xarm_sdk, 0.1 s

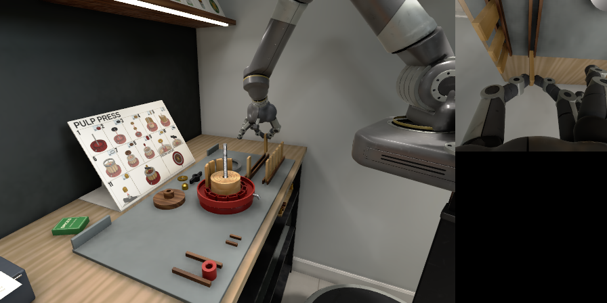R 576 -1 124, 22 -48 -85, 91 42 0, 3, tips 0 -13 175, 30 108 169, 0 13 178, -30 109 169. Base. Camera -89 778 429, 71 -61 -35, -65 -76 -2
arm.set_servo_cartesian([576.2, -1.3, 123.8, 179.9, 31.7, 114.6])
arm.set_gripper_position(16)
arm.move_thumb(0.0, -13.3, 175.3)
arm.move_index(30.3, 108.4, 169.3)
arm.move_middle(0.0, 12.9, 177.9)
arm.move_ring(-30.3, 108.6, 169.1)
base.move(0.0, 0.0, 0.0)

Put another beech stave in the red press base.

arm.set_servo_cartesian([564.5, 26.7, 171.6, 180.1, 31.7, 114.7])
arm.set_gripper_position(0)
arm.move_thumb(0.0, -0.3, 169.3)
arm.move_index(30.3, 100.5, 174.2)
arm.move_middle(0.0, -8.4, 167.8)
arm.move_ring(-30.3, 100.8, 174.0)
base.move(-0.1, 0.0, 0.0)
